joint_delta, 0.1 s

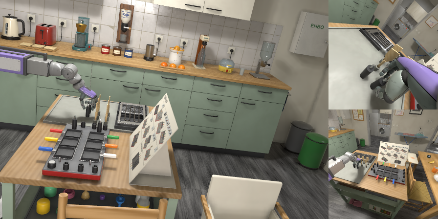R joints 20 90 87 11 -55 -19, 695 -190 923, 0 0 -100, 100 -8 0, 30, tips 15 26 122, 23 72 123, 6 70 123, -9 31 78, -18 32 70. Torso joints 622. Base. Camera 460 -1836 1580, 36 87 -34, 93 -32 17

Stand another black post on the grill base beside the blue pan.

R499493500500507500502t500498500i500499500m501501500r500500500l501500500 B500500500
